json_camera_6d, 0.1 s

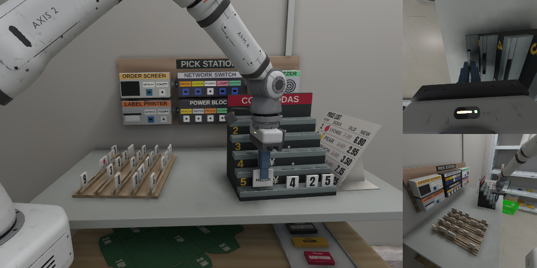R 158 99 687, 1 97 24, -10 -23 97, 4. Camera 337, -1 -97 -24
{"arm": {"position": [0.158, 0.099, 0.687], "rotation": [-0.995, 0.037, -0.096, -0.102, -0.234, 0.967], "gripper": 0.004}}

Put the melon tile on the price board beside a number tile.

{"arm": {"position": [0.159, 0.103, 0.687], "rotation": [-0.995, 0.041, -0.095, -0.102, -0.237, 0.966], "gripper": 0.000}}
